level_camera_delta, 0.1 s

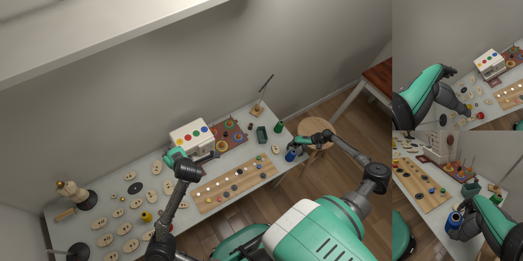R 522 1412 617, -24 91 -34, -81 1 59, 37, tips 15 11 124, 15 82 125, 6 44 74, -10 40 66, -21 39 60. L -84 890 345, 0 100 0, 48 0 -88, 96, tips 15 12 123, 21 -106 124, 4 -106 125, -13 -107 122, -28 -104 102. Base. Camera 1507, -3 88 48, 100 4 0

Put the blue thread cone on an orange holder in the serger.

R499504498500500500499t500501500i500500500m500500499r500500500l500500500 L500500500 B500500500
